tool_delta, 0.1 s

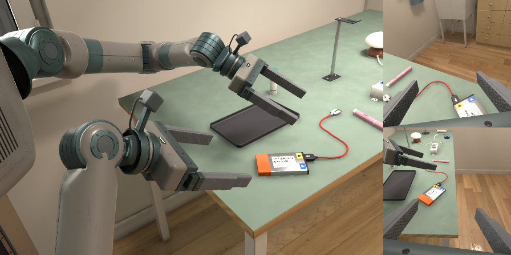R 19 407 501, 71 52 48, 48 13 -87, 115. L 214 450 740, 80 50 -34, -40 1 -92, 118. Camera 606, -5 55 83, 100 10 0

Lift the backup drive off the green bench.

R498481522494494501497 L494507507504478493497
